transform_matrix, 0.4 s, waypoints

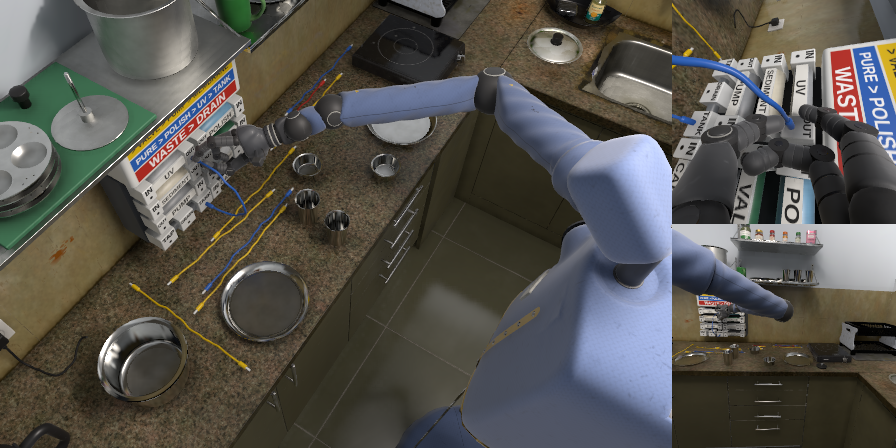R 1015 -68 332, 66 70 -26, 30 7 95, 0, tips 0 -11 169, 15 28 178, -15 -26 119. Base. Camera 200 567 1502, 30 -47 -83, -84 -54 0
matrix: -0.687 0.297 0.662 1.015 0.708 0.074 0.702 -0.068 0.160 0.952 -0.262 0.332; gripper: 0.000; thumb: 0.000 -0.011 0.169; index: 0.015 0.028 0.178; middle: -0.015 -0.026 0.119
base: 0.000 0.000 0.000

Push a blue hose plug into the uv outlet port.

matrix: -0.687 0.297 0.663 0.999 0.708 0.074 0.702 -0.085 0.160 0.952 -0.262 0.339; thumb: 0.000 -0.010 0.169; index: 0.015 0.029 0.178
